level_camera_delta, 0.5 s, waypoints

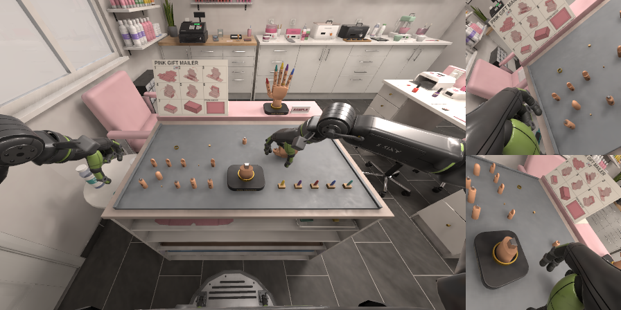R 158 397 375, 0 100 -1, -63 0 78, 66, tips 15 7 125, 24 88 126, 6 88 125, -10 41 66, -21 39 59. L -349 356 292, 0 100 0, 2 0 -100, 42, tips 15 -4 123, 16 -80 114, 6 -44 74, -10 -40 66, -21 -39 60. Base. Head -1 46. Camera 543, 0 72 70, 100 0 0

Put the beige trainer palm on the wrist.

R551499572500542499503t500498500i500500500m501501500r500499500l500500500 L587572533501502500473t502478483i501513494m500500500r500500500l500500501 B500500500 E499500
